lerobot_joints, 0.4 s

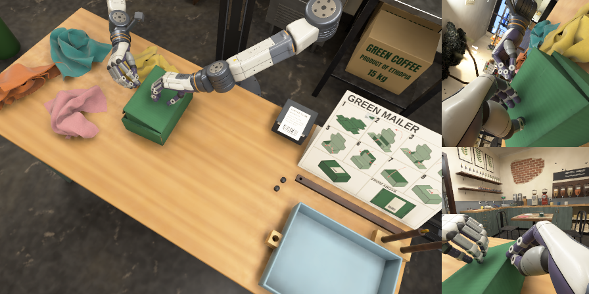R joints -18 51 -6 109 122 3 -34, 520 -305 128, 58 59 -56, 81 -32 50, 0, tips 14 49 121, 23 49 125, 3 50 125, -12 51 122, -27 53 109. L joints 74 4 -105 64 -27 22 74, 556 -208 108, 29 -45 -84, 31 88 -37, 25, tips 14 -27 124, 21 -68 125, 4 -66 126, -12 -66 122, -28 -69 109. Torso joints 754. Base. Camera 1080 -25 884, -43 2 -90, -10 99 7
{"right_j1.pos": -17.6, "right_j2.pos": 50.7, "right_j3.pos": -6.3, "right_j4.pos": 109.4, "right_j5.pos": 121.7, "right_j6.pos": 2.9, "right_j7.pos": -34.4, "right_grip.pos": 0, "right_thumb_x.pos": 13.6, "right_thumb_y.pos": 48.6, "right_thumb_z.pos": 121.0, "right_index_x.pos": 23.1, "right_index_y.pos": 49.3, "right_index_z.pos": 125.4, "right_middle_x.pos": 3.3, "right_middle_y.pos": 49.9, "right_middle_z.pos": 124.9, "right_ring_x.pos": -12.4, "right_ring_y.pos": 50.6, "right_ring_z.pos": 121.5, "right_little_x.pos": -27.4, "right_little_y.pos": 53.1, "right_little_z.pos": 108.9, "left_j1.pos": 74.5, "left_j2.pos": 3.7, "left_j3.pos": -105.2, "left_j4.pos": 63.9, "left_j5.pos": -27.4, "left_j6.pos": 22.4, "left_j7.pos": 74.1, "left_grip.pos": 26, "left_thumb_x.pos": 13.9, "left_thumb_y.pos": -27.2, "left_thumb_z.pos": 123.9, "left_index_x.pos": 21.4, "left_index_y.pos": -67.5, "left_index_z.pos": 125.2, "left_middle_x.pos": 3.7, "left_middle_y.pos": -66.2, "left_middle_z.pos": 125.5, "left_ring_x.pos": -12.5, "left_ring_y.pos": -66.2, "left_ring_z.pos": 121.7, "left_little_x.pos": -27.6, "left_little_y.pos": -68.9, "left_little_z.pos": 109.0, "t1.pos": 753.5, "forward.pos": 0.0, "left.pos": 0.0, "turn_left.pos": 0.0}

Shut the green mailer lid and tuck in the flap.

{"right_j1.pos": -16.0, "right_j2.pos": 57.3, "right_j3.pos": -12.5, "right_j4.pos": 110.2, "right_j5.pos": 126.7, "right_j6.pos": 9.3, "right_j7.pos": -38.5, "right_grip.pos": 1, "right_thumb_x.pos": 13.6, "right_thumb_y.pos": 43.9, "right_thumb_z.pos": 121.6, "right_index_x.pos": 22.7, "right_index_y.pos": 49.6, "right_index_z.pos": 125.1, "right_middle_x.pos": 3.3, "right_middle_y.pos": 50.1, "right_middle_z.pos": 125.2, "right_ring_x.pos": -12.4, "right_ring_y.pos": 51.3, "right_ring_z.pos": 121.5, "right_little_x.pos": -27.4, "right_little_y.pos": 53.7, "right_little_z.pos": 108.9, "left_j1.pos": 73.9, "left_j2.pos": 4.2, "left_j3.pos": -104.7, "left_j4.pos": 63.4, "left_j5.pos": -27.4, "left_j6.pos": 23.3, "left_j7.pos": 73.3, "left_grip.pos": 42, "left_thumb_x.pos": 14.5, "left_thumb_y.pos": -20.4, "left_thumb_z.pos": 124.0, "left_index_x.pos": 19.7, "left_index_y.pos": -79.0, "left_index_z.pos": 124.4, "left_middle_x.pos": 3.7, "left_middle_y.pos": -73.0, "left_middle_z.pos": 125.2, "left_ring_x.pos": -12.5, "left_ring_y.pos": -73.5, "left_ring_z.pos": 121.7, "left_little_x.pos": -27.6, "left_little_y.pos": -75.7, "left_little_z.pos": 109.0, "t1.pos": 753.7, "forward.pos": 0.0, "left.pos": 0.0, "turn_left.pos": 0.0}
